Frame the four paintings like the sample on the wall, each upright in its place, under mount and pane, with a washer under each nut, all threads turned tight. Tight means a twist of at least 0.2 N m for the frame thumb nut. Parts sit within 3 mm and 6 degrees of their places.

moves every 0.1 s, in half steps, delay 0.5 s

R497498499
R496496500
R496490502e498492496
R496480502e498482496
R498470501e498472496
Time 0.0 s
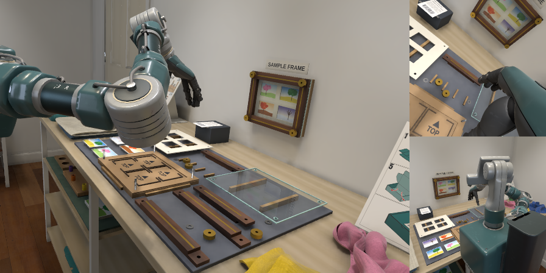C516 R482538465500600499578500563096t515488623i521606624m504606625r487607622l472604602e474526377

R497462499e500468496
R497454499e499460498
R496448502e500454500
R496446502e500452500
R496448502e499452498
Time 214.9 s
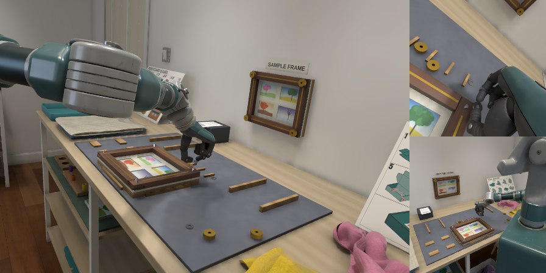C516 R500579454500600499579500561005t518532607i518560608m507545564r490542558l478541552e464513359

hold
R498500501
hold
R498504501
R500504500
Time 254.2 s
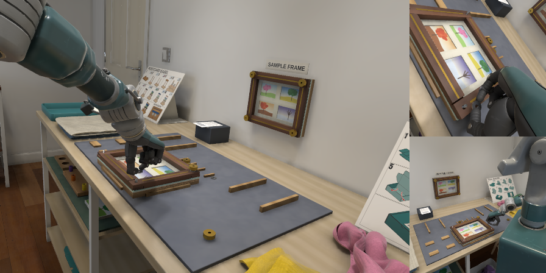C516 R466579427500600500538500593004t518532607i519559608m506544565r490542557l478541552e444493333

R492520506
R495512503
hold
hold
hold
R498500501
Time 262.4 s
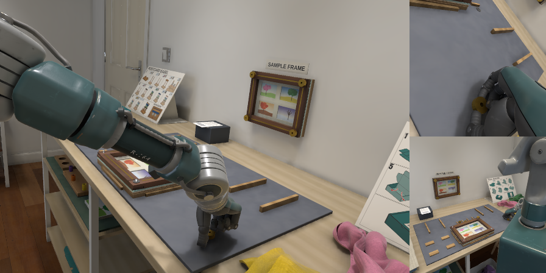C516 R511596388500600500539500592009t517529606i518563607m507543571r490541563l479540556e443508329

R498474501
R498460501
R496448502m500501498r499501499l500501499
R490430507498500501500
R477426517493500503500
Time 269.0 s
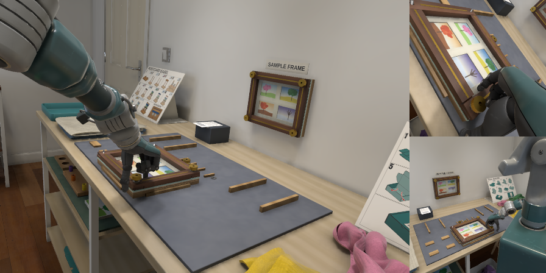C516 R464584428500600501539499592048t516504624i516591626m507544574r490541565l478540558e446495334

R492486497
R492492497
R494498496
R495500498
hold
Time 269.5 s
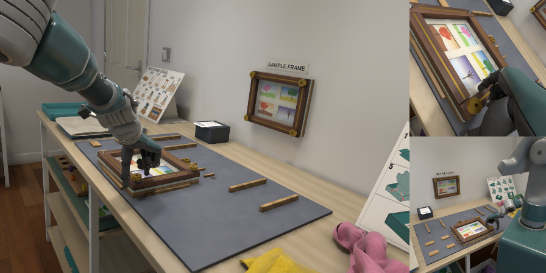C516 R464581428500600500539500592049t515503624i515591626m507544574r490541566l478539559e445493334

hold
hold
hold
hold
hold
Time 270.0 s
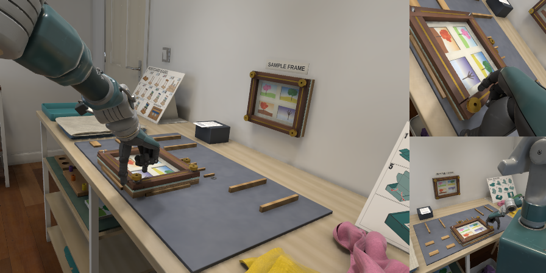C516 R463579427500600500539500592048t515503624i515590625m507544574r490541566l479539559e443492333

R492504488
R490508474
R495506462
R503502459
R505502464
R501502471
R491502476i500493501
R480500481500500500500i501492501
R470500492i501492501
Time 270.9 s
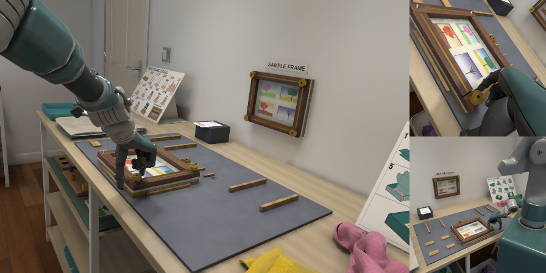C516 R462580422500600500539500592048t515503624i515590625m507544574r490541566l479539559e440489331

R465502501i502493501
R464502513i503496501
R470500521i503500501
R482500526i501503500
R492500526i500505500
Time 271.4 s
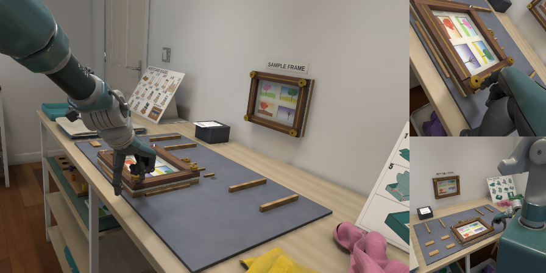C516 R462580415500600500539500592050t515503624i513593625m507544574r490541566l479539559e435484329

R505500524i500505499
R514500520i499505499
R523502511i499506499
R529500501i498507499
R531500490i497505499
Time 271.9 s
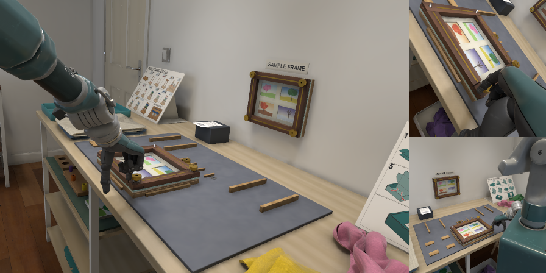C516 R455580417500600500539500592046t515503624i516585626m507544574r490541566l479539559e435488326

R529500482e493486499
R517500476i497497501
R507500472i498494501
R491500476i499494501
R481500483i501493501
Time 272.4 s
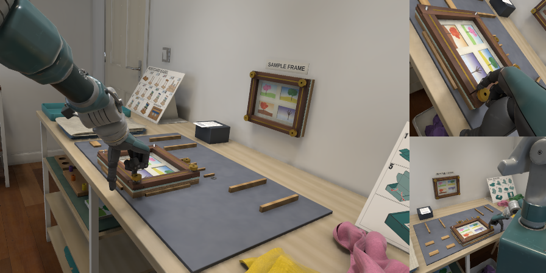C516 R458580422500600500538500593050t515503624i517593625m507544574r490541566l479539559e439490329

R472500493i501495501
R468500502i503495501
R467500514
R470500521i504501500
R482500526
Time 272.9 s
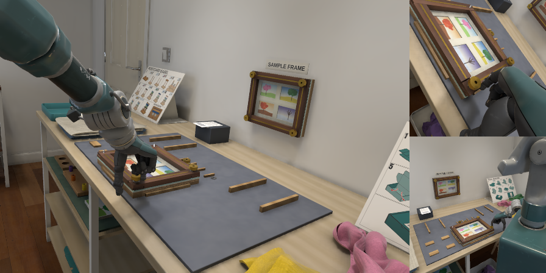C516 R462580416500600500539500592050t515503624i513593625m507544574r490541566l479539559e436486328

R493500528i502505500
R505500524
R514502520i499503500
R522502509i498502499
R527500501
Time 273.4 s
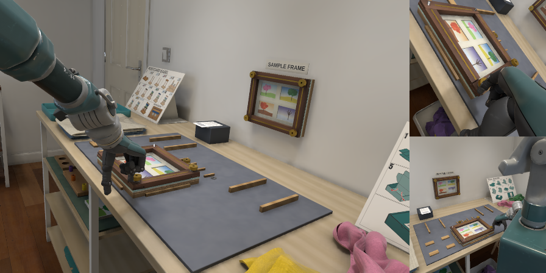C516 R456580416500600500539499592046t515503624i515585626m507544574r490541566l479539559e433489325

R531500490i497503499
R529500482
R518500474i496496500
R507500472i497493501
R491500476i499492501
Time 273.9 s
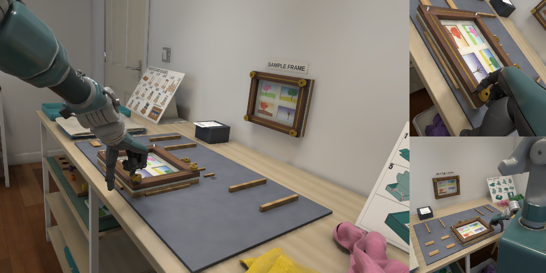C516 R457580421500600500538500592048t515503624i517589626m507544574r490541566l479539559e438491328

R481500483i501494501
R472500493i502496501
R470500501
R468500513
R472500520i503502500e504530494
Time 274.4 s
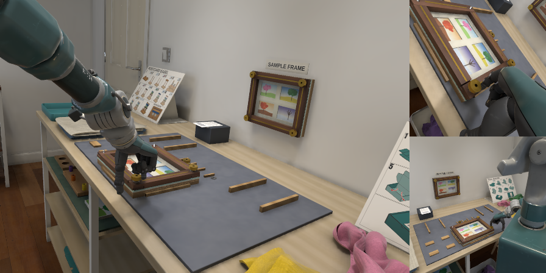C516 R463580417500600500539500592050t515503624i513594624m507544574r490541566l479539559e437487329

R482500526i503504500e513528498
R493500528i502506500
R503500525i501507499
R514502520i500507499
R522500509
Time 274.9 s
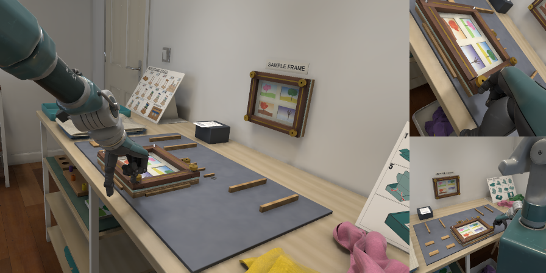C516 R457580415500600500539500592046t515503624i513585626m507544574r490541566l479539559e433488326

R528500502i499504499
R529500491
R526502481
R517500474i497497501
R507500472i497493501
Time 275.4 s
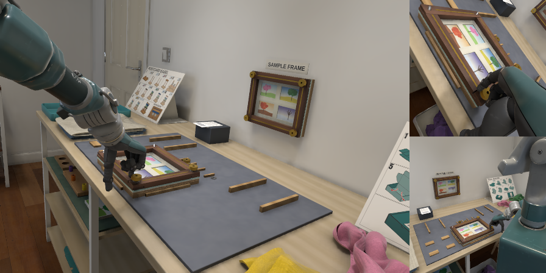C516 R456580421500600500539500592048t515503624i517589626m507544574r490541566l479539559e437493327

R493500477i497491502
R482500480i499490501
R471500490i501491501
R467500500i502494501
R466502512i503497501
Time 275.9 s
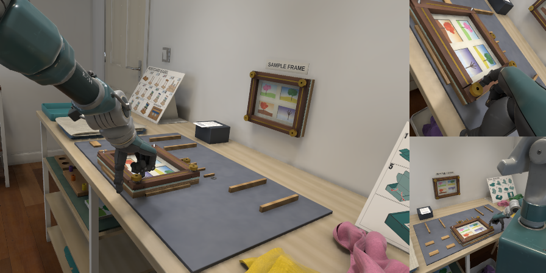C516 R462580419500600500538500592053t515503624i516598624m507544574r490541566l479539559e437489328

R470502521i503500500
R481502525i502503500
R492500526i501505500
R504500522i501508500
R514500520i500509499
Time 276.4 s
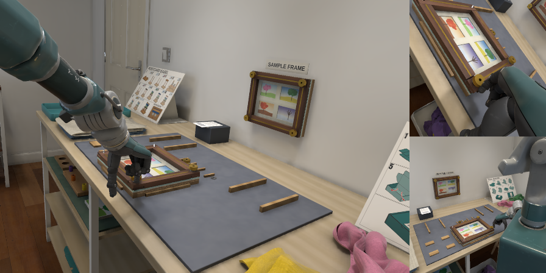C516 R459580415501600500540500592046t515503624i512586625m507544574r490541566l479539559e433488325

R524500513i500509499
R530500503i498509499
R531500490
R526500481e492488497
R515500475i498497500
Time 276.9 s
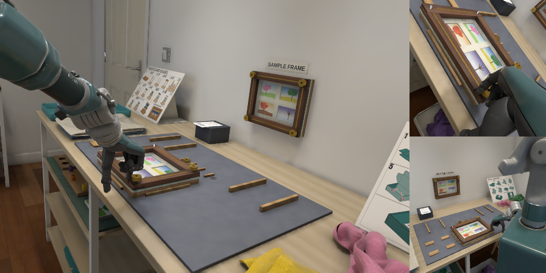C516 R455581420500600500539500592046t515503624i516584626m507544574r490541566l479539559e436493326

R504498476i498495500
R492500477i499494500
R482500484i500493501
R472500491i502494501
R468500502i503495501
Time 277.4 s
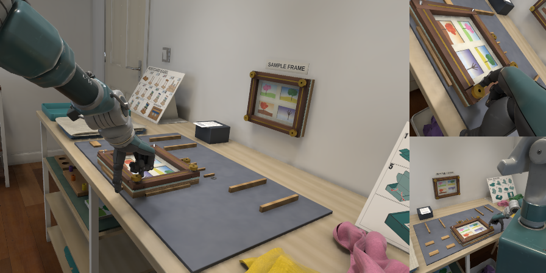C516 R462581420500600500538500592052t515503624i516598625m507544574r490541566l479539559e438491328

R466502512i504496501
R468500522
R480500527i503503501
R494500529i502504500
R505500524i501504500
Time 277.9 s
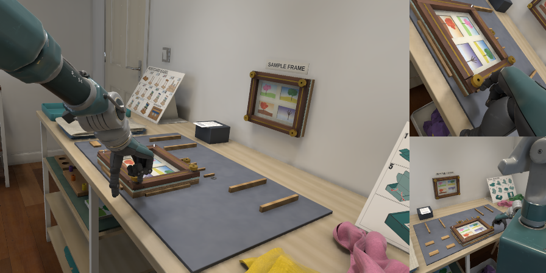C516 R461581415500600500539500592049t515503624i512592625m507544574r490541566l479539559e433489325

R511500519i499504499
R510500511
Ri498503499
hold
Ri497503500
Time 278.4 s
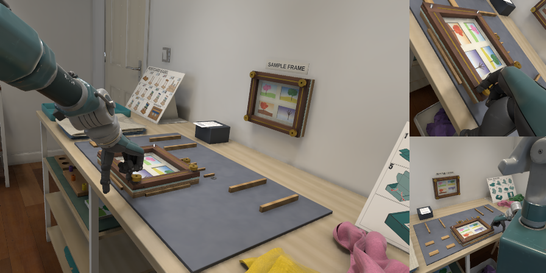C516 R455581419500600500539500592047t515503624i517587626m507544574r490541566l479539559e435493325

hold
R506500499i497502500
R510500498
R514500498
R514500496i497499500
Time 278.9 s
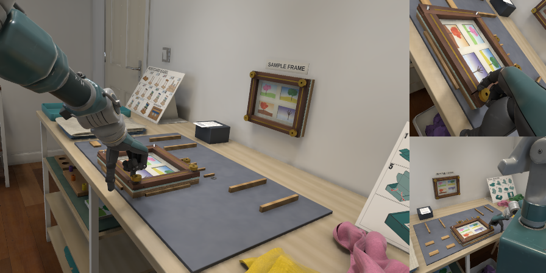C516 R457581421500600500538500592048t515503624i517590625m507544574r490541566l479539559e438494327

R515500495i497497500
R512500492i498495500
R510500489i498494500
R507500488i499492500
R507500488
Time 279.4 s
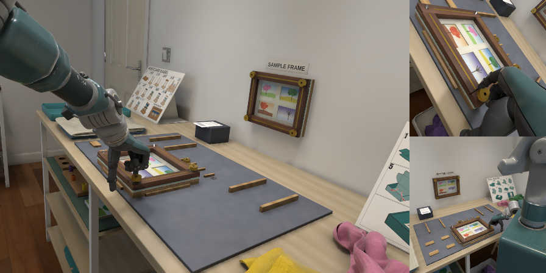C516 R458581422500600500538500592051t515503624i516594625m507544574r490541566l479539559e438494327

R503500488i501490501
R499500485i502490501
R498500486i502490501
R495500485
R490500487i503492501
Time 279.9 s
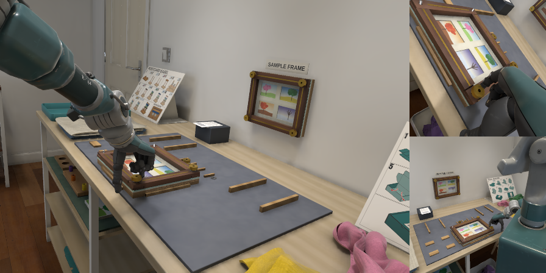C516 R461581420500600500538500592051t515503624i513596624m507544574r490541566l479539559e438492328

R485500492i503494501
R484500494
R483500497i502501501e490504494
R483500501i502503501
R484500503i502504500
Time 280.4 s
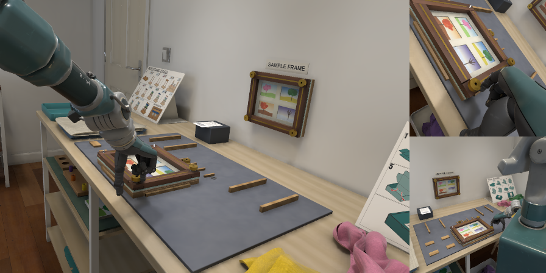C516 R463581417500600500539500592048t515503624i513589625m507544574r490541566l479539559e436490327

R482500504i502505500
R483500506i502506499
R485500510i502507499
R485500511i501508499
R486502513i501510500
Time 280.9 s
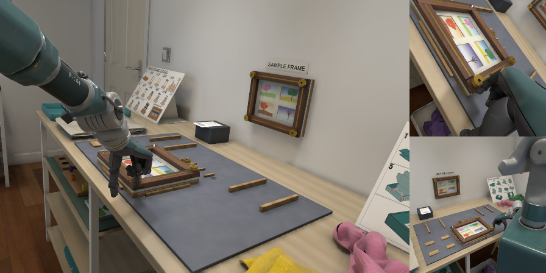C516 R460581415500600500539500592045t515503624i515584626m507544574r490541566l479539559e433490325

R486502513i500511499
R492500515i500511499
R495500518i500511499
R498498519i499511499
R501498517i498511498
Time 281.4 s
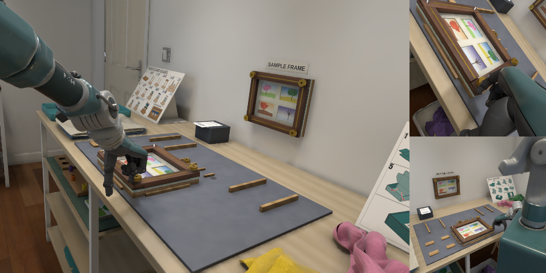C516 R457581416500600500539500592046t515503624i516584626m507544574r490541566l479539559e433491324

R506498513
R510500511i497505498
R509500509i497501499
R508500507i498497500
R508500503i499496501
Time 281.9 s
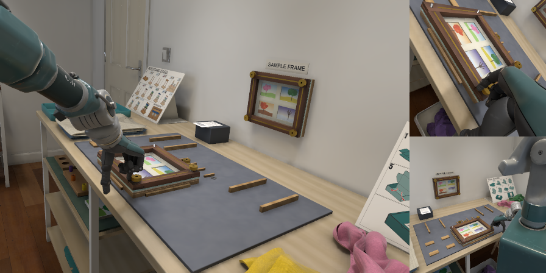C516 R455581418500600500539500592049t515503624i517591626m507544574r490541566l479539559e435494325

R511500499i499495501
R513500498i499494501
R514500496i499493501
R510500493i499492501
R508500489i499492501
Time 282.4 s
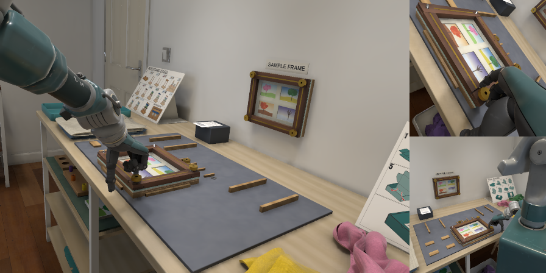C516 R457581421500600500539500592052t515503624i515598624m507544574r490541566l479539559e437495327

R508500489i499491501
R507500488i499489501
R503500488i500488501
R498500486
R495500485i501489501
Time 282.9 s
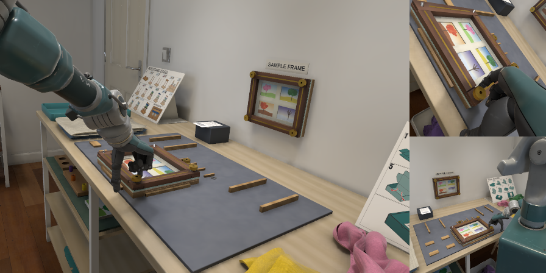C516 R460581421500600500538500592051t515503624i515596625m507544574r490541566l479539559e438493327

R493500486i502490501
R489500490
R485500492i503496501
R484500494i502501501
Ri502503500
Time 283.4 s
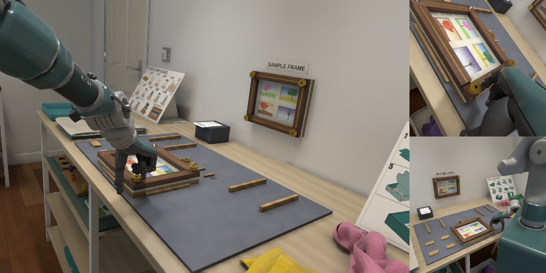C516 R463581418500600500539500592050t515503624i513592625m507544574r490541566l479539559e437491327

Ri502504500
Ri502505500
R495500503i502506500
Ri501506499
R496500500t500503496i500500490
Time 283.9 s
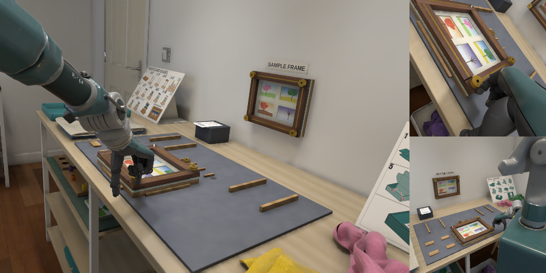C516 R461581415500600500539500592045t515503624i515583626m507544574r490541566l479539559e434490325

R497500493t501509489i501494482
R498490486t501512483i501492484
R499476485t501510486i501491491e479468499
R513468505500504500500t501510492i501490498e495482504
R537472536500508500500t501510498i501489500e527508514
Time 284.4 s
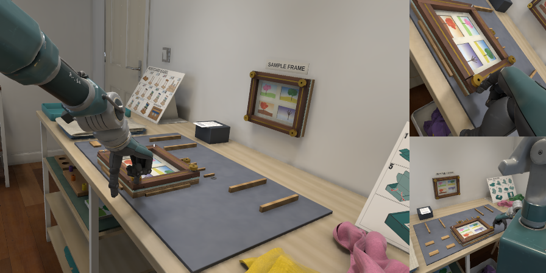C516 R461581415500600500539500592046t515503624i515585626m507544574r490541566l479539559e433489325

R560484560500512500500t500510499i500495500e558534528
R573494574500514500500t500502500i500499500e572550539
R577498579500516500500t500502498i501494497m500500499r500500498l500500499e575554551
R575500579500516500500t500497500i500498500m499500500r500499500l500499500e572558554
R574500578499516498500t500502500l500500501
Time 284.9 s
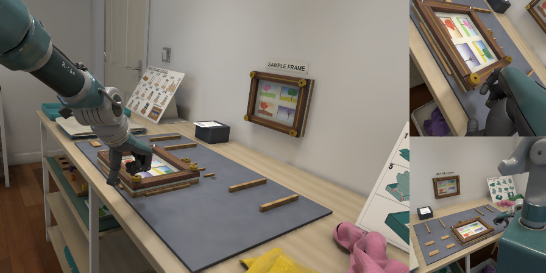C516 R462577413500600500540500592025t517518607i517573608m507544574r490541566l479539559e430485325

R576500577501514497500t501507498i501494498m500500499r500500499l500500499
R576502577502516499500t502515494i503487493m500500497r500500497l501500497
R576500577502516499500t500501500i500500499m500500501r500501500l501500500
R576498577499516498500i498507503m500500502r500500502l500500502
R575500575499516498500t499493504r500500502l500500502
